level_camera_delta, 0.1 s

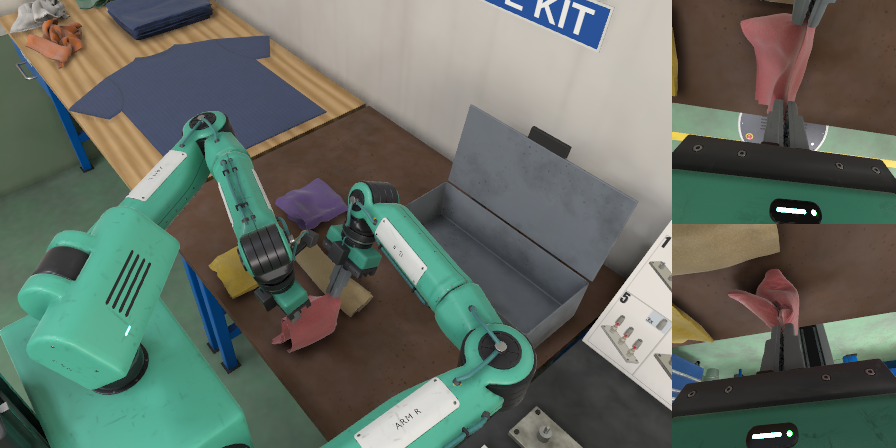R -21 892 691, -36 89 -28, 61 0 -79, 2. L -102 890 633, 13 99 10, 61 0 -79, 3. Base. Camera 1012, -1 71 70, 100 2 0

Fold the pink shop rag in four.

R519509480503500499498 L518509478503500499497 B500500500
